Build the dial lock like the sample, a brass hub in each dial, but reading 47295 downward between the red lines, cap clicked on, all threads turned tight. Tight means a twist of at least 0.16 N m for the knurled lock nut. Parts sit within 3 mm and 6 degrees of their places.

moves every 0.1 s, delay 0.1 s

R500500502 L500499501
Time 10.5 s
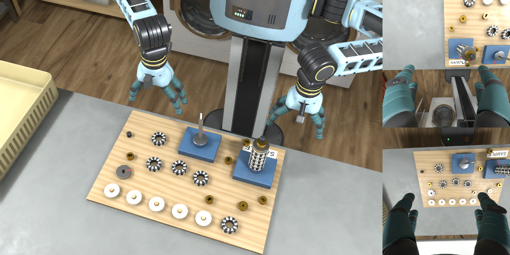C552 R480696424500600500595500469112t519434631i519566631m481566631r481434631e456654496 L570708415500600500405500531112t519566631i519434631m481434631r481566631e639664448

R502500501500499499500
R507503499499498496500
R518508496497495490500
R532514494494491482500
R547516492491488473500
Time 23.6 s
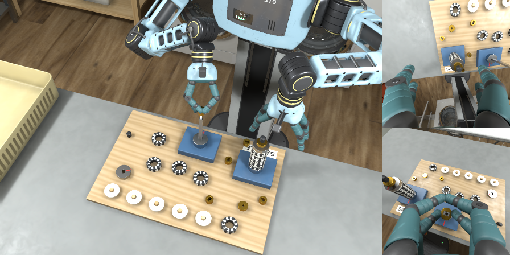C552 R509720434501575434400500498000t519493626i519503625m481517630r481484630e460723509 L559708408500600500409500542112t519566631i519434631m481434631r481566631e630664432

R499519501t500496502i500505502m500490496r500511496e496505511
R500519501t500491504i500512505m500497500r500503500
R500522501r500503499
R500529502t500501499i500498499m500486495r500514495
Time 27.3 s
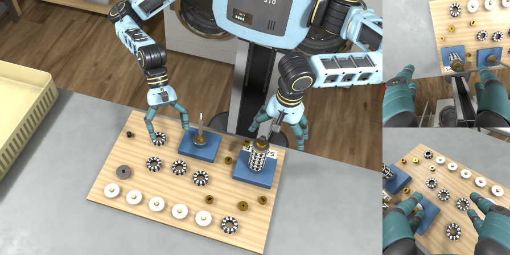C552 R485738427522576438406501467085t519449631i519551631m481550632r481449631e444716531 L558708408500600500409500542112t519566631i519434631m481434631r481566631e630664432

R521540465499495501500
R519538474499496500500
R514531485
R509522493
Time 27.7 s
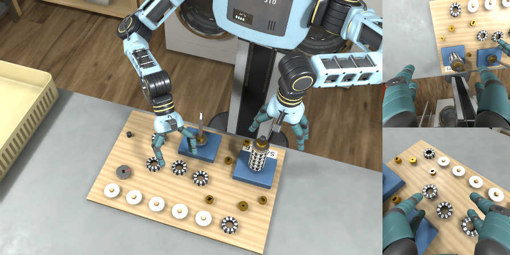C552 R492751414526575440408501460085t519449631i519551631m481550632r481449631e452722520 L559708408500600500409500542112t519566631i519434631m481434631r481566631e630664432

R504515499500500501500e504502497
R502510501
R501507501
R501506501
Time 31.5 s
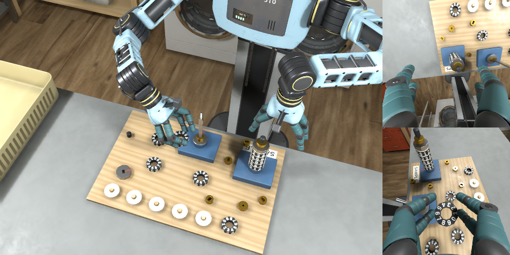C552 R496728419560575474461499408035t519475631i519526631m481529632r481471632e452709506 L558708408500600500409500542112t519566631i519434631m481434631r481566631e630664432

R512473518500476500500
R515475520500476500500m500485496r500515496
R517479522500476500500m500485496
R520484523500476500500m500484496r500516496
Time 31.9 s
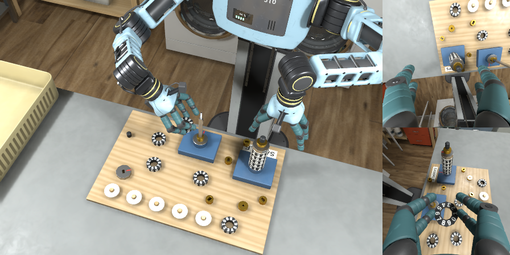C552 R500718425565575492488500401035t519475631i519526631m481529632r481471631e454704501 L558708408500600500409500542112t519566631i519434631m481434631r481566631e630664432

R521490524500477500500m500484495r500517496e507492488
R522498524500477500500m500483495e505492491
R519506522501479500500r500518495e503493494
R514511517501483500500m500482495e504497495
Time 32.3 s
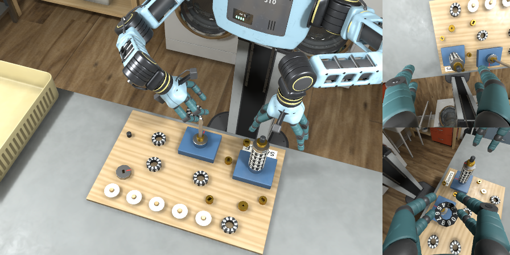C552 R507714433565576510517499401035t519475631i519526631m481528631r481471631e456702497 L559708408500600500409500542112t519566631i519434631m481434631r481566631e630664432

R509515511501489500500r500519495e504502497
R504516506500494500500m500481495
R502516503r500520495
R500514502
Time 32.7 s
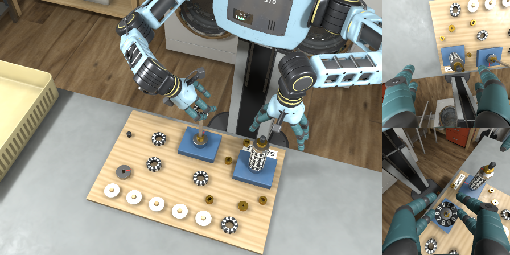C552 R511719438562575521532500405035t519475631i519526631m481528631r481472631e457702496 L559708408500600500409500542112t519566631i519434631m481434631r481566631e630664432

R500511501m500480494r500521494
R500508501
R500506501m500479494r500522494
hold
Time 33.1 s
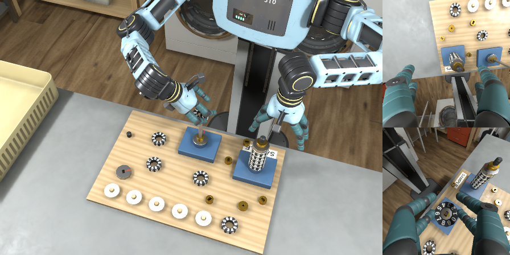C552 R511723438562575522533500406035t519475631i519526631m481528631r481472631e457704497 L558708408500600500409500542112t519566631i519434631m481434631r481566631e630664432

R500501502m500478494r500523494
Rm500478493r500523493
Rm500477493
Rr500524493
Rm500476493
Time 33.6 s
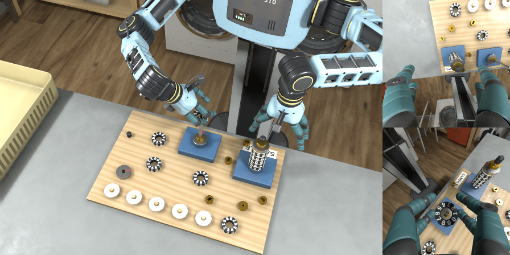C552 R511724438562575522533500406035t519475631i519526631m481528631r481472631e457704497 L559708408500600500409500542112t519566631i519434631m481434631r481566631e630664432

Rr500525492
Rm500475492
Rr500526492
Rm500474492
R500500501t500494500i500506500m500479493r500521493
R500506501t500493500i500507500m500481494r500519494
R500514501m500482494r500518494
R500526501m500483494r500517494
R500535501m500484495
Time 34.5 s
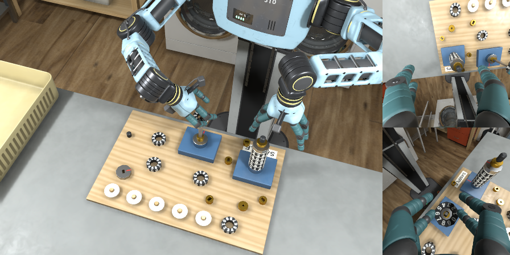C552 R511727438562575522533500406047t519468631i519531631m481528631r481472631e457705498 L559708408500600500409500542112t519566631i519434631m481434631r481566631e630664432

R500541501r500516495
R500542501m500485496r500515496
R500538501m500486496r500514496
R500532502r500513496
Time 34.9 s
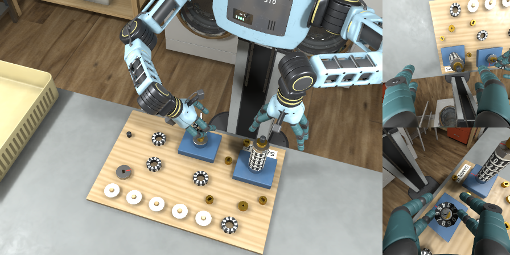C552 R511741438562575522533500406048t519468631i519532631m481529631r481472630e458710499 L558708408500600500409500542112t519566631i519434631m481434631r481566631e630664432

R500525502m500487497r500512497
R500519502m500488497
R500514501r500511497
R500510501m500489498r500510498
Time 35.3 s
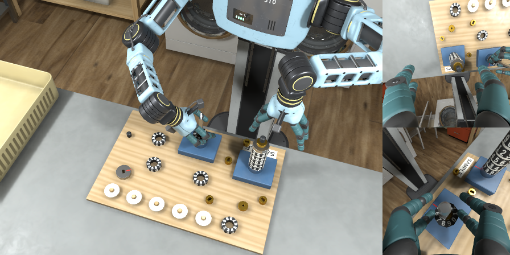C552 R511750438562575522533500406048t519468631i519532631m481529630r481471630e460714501 L559708408500600500409500542112t519566631i519434631m481434631r481566631e630664432

R500506501m500490498
Rm500491498r500509498
Rr500508498
Rm500492498r500508499
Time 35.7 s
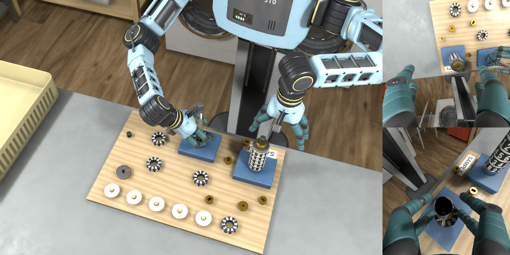C552 R511752438562575522533500406048t519468631i519532631m481529630r481471630e460714501 L559708408500600500409500542112t519566631i519434631m481434631r481566631e630664432

Rm500493498r500507499
Rt500496500i500504500m500497499r500503500
Rt500484500i500516500m500512501r500488501
R499499501t500482500i500518500m500518501r500482501
R495499500m500521501r500480500
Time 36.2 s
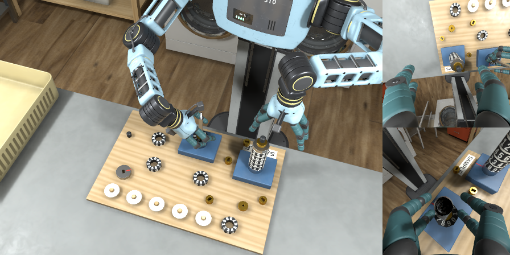C552 R511752438562575522533500406057t519463631i519536631m481530630r481469631e460714501 L559708408500600500409500542112t519566631i519434631m481434631r481566631e630664432

R488498498500502500500t500494500m500514500
R479497493500507499500
R471496489500513499500
R466495484500518499500e489493506
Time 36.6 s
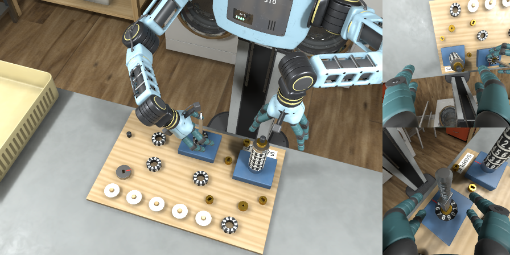C552 R507752437563575520530500405084t519449631i519550631m481549631r481451631e459714501 L559708408500600500409500542112t519566631i519434631m481434631r481566631e630664432

R464494480500522499500e489492505
R466494475500523498500
R468494473500524498500
R473495471499524498500
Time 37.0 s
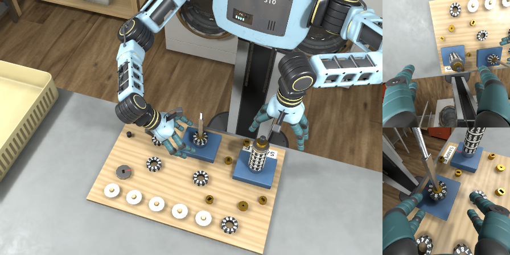C552 R496750429567574505507500400085t519449631i519550631m481550631r481450631e456712503 L558708408500600500409500542112t519566631i519434631m481434631r481566631e630664432

R477495470499525499500
R481496469499525499500
R483496469499524499500
R486497469499524498500
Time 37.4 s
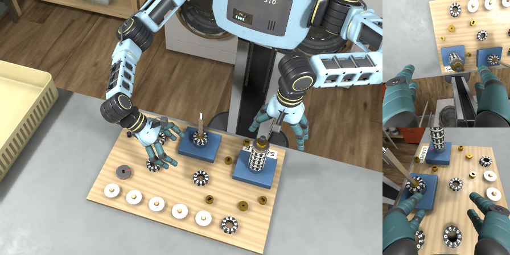C552 R487748418567573485478500402085t519449631i519550631m481550631r481450631e455710503 L558708408500600500409500542112t519566631i519434631m481434631r481566631e630664432

R488498469499524498500
R490499470499525499500
R491500470498525499500
R493501471498524499500
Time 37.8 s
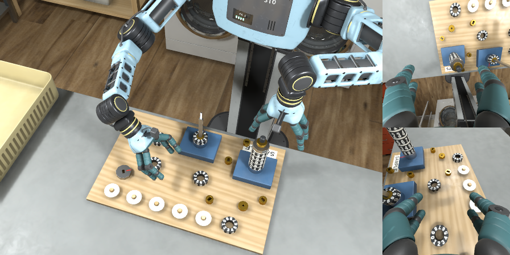C552 R482748406562571466452501412085t519449631i519550631m481550631r481450631e457710501 L558708408500600500409500542112t519566631i519434631m481434631r481566631e630664432

R494502472498524499500
R495504473498524499500
R496505473498525499500e505501496
R497506474498525499500
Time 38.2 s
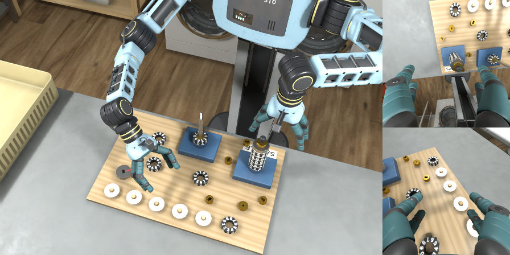C552 R479748395551570449429501430085t519449631i519550631m481550631r481450631e458711500 L558708408500600500409500542112t519566631i519434631m481434631r481566631e630664432

R497507475498524499500
R498510478498523500500
R499512482498521500500
R500511488498516500500
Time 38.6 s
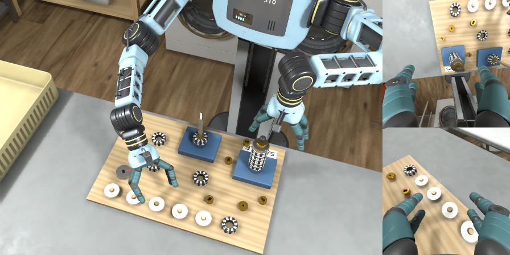C552 R478751386535568436412501453085t519449631i519550631m481550631r481450631e461711498 L558708408500600500409500542112t519566631i519434631m481434631r481566631e630664432

R501510494498510500500
R501509498499505500500
R501509500
R501507501
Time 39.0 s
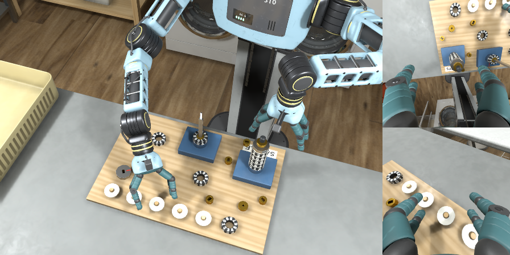C552 R477755382525567430406500467085t519449631i519550631m481550631r481450631e463713497 L559708408500600500409500542112t519566631i519434631m481434631r481566631e630664432

R501506502
R500504502
R500503502
hold
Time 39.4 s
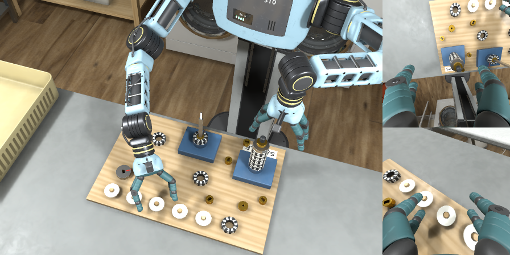C552 R477758382525567430406500467085t519449631i519550631m481550631r481450631e464714497 L559708408500600500409500542112t519566631i519434631m481434631r481566631e630664432

hold
hold
R500502502t500505500i500496500m500496500r500505500
R500505502t500512500i500488500m500488500r500512500
R500510502t500512500r500512500
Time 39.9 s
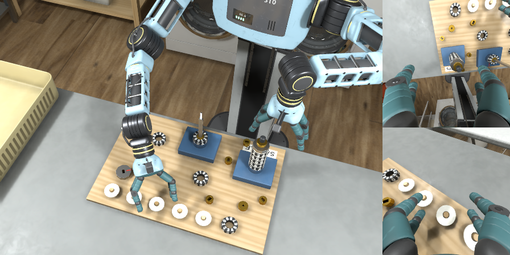C552 R477758382525567430406500467084t519450631i519550631m481550631r481450631e464714497 L559708408500600500409500542112t519566631i519434631m481434631r481566631e630664432

R500512501t500512500i500488500m500488500r500512500
R500511501t500512500i500488500m500488500r500512500
R501508501t500511500i500488500m500488500r500512500
Rt500504499i500493499m500493499r500507499
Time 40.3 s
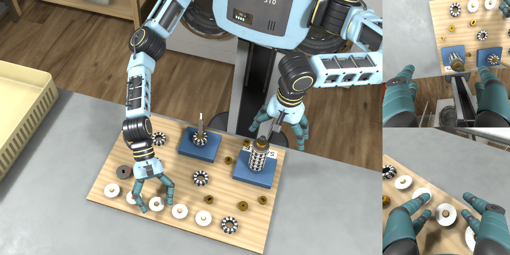C552 R477762382525567430406500467055t519465631i519536631m481536631r481464631e465715497 L558708408500600500409500542112t519566631i519434631m481434631r481566631e630664432

Rt500515496i500477494m500477494r500523494
Rt500505499i500493499m500493499r500507499
R500499502t500513497i500481495m500479494r500520495
Rt500494502i500508502m500499501r500500501
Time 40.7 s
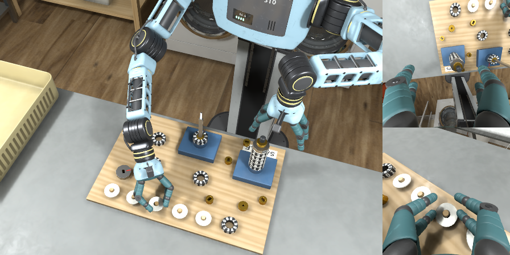C552 R477763382525567430406500467025t519479629i519519629m481528631r481473630e466715497 L559708408500600500409500542112t519566631i519434631m481434631r481566631e630664432

Rt500494502
R500494502
R501488502r500502500
R503478506500501500500
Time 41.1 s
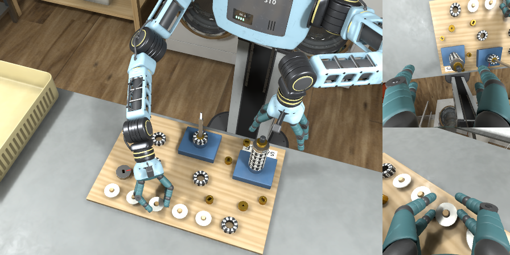C552 R477763382525567430406500467035t519474631i519525630m481529632r481471631e466715497 L559708408500600500409500542112t519566631i519434631m481434631r481566631e630664432

R507470513500503500500r500503500
R514461523500504500500m500497499e474495521
R521455532500506500500r500503500
R526452539500506500500
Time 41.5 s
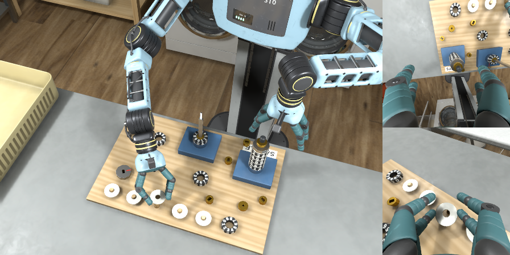C552 R479754385522567429405500470038t519473631i519527631m481529632r481471631e460715501 L559708408500600500409500542112t519566631i519434631m481434631r481566631e630664432

R528453542500507500500m500496499r500504499
R528454544500507500500
R529455544500507500500
R529456546500507500500r500504499e489493512
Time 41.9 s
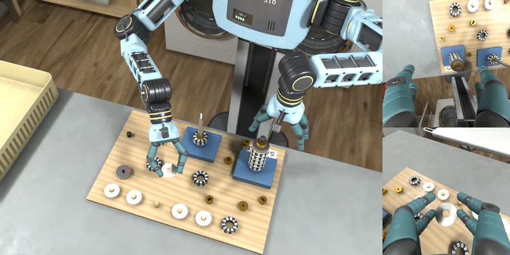C552 R488738399516567427402500478038t519473631i519527631m481528631r481472631e451713510 L558708408500600500409500542112t519566631i519434631m481434631r481566631e630664432

R529458547500507499500m500496499r500505499e492492507
R530461549501508499500e494492503
R531466550501508499500m500495499e497494499
R531475551501508500500
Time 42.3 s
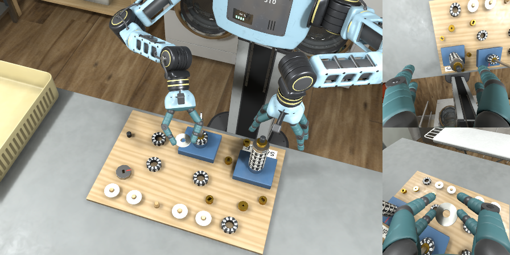C552 R497723415510566426401500487038t519473631i519527631m481528631r481472631e448711513 L558708408500600500409500542112t519566631i519434631m481434631r481566631e630664432

R529486550500508500500
R522501540501506500500r500505499
R515512527501504500500m500494499
R508518514501502500500
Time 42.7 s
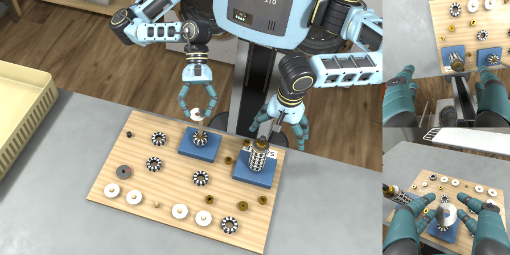C552 R506717432503566425400500496038t519473631i519527631m481528631r481472631e448711513 L559708408500600500409500542112t519566631i519434631m481434631r481566631e630664432

R503517506r500506499
R501515502
R500512501m500494499
R500509501m500493499
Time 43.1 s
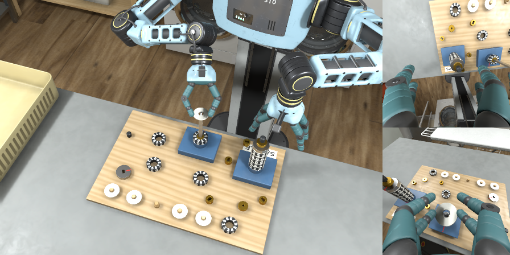C552 R508723435501567425400500498038t519473631i519527631m481528631r481472631e448714515 L558708408500600500409500542112t519566631i519434631m481434631r481566631e630664432

R500506501
R500503501
hold
Rm500493499r500507499
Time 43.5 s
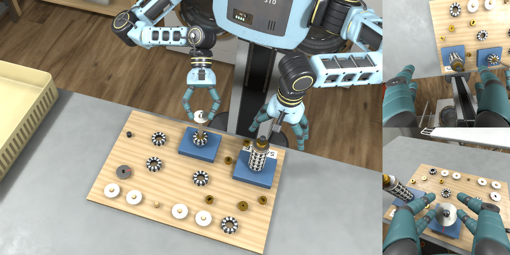C552 R508726435501567426400500498038t519473631i519527631m481528631r481472631e449715517 L558708408500600500409500542112t519566631i519434631m481434631r481566631e630664432

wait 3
Rm500492499
hold
hold
Rm500492498
hold
R501501501r500508498
R501503502
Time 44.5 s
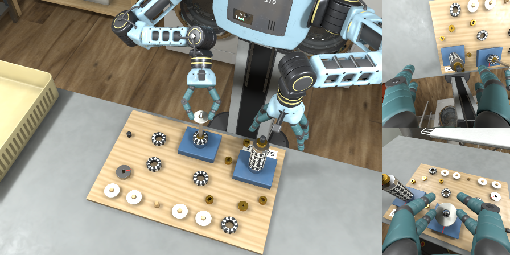C552 R508726435501567426400500498038t519473631i519527631m481527631r481472631e449715517 L558708408500600500409500542112t519566631i519434631m481434631r481566631e630664432

R501504502
R500503501e499498501
R500502500
R500501500
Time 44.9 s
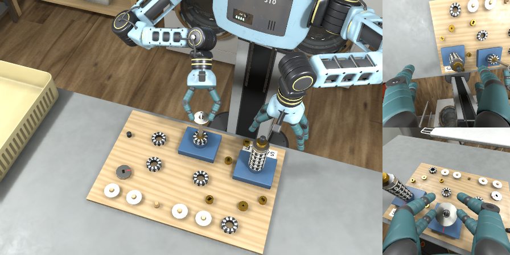C552 R508727435501567426400500498038t519473631i519527631m481528631r481472631e449716517 L558708408500600500409500542112t519566631i519434631m481434631r481566631e630664432

R501501501
R501501502
R500501503m500491497r500508498
hold
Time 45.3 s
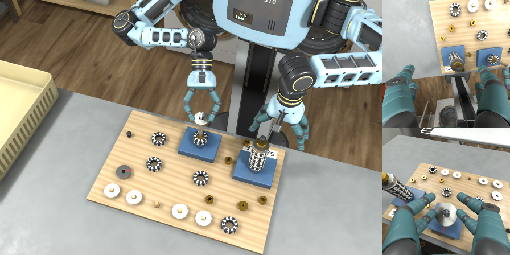C552 R509728435501567426400500498038t519473631i519527631m481528631r481472631e449715517 L558708408500600500409500542112t519566631i519434631m481434631r481566631e630664432

R498500501
R499500500m500491498
R500501500r500509498
R501501501
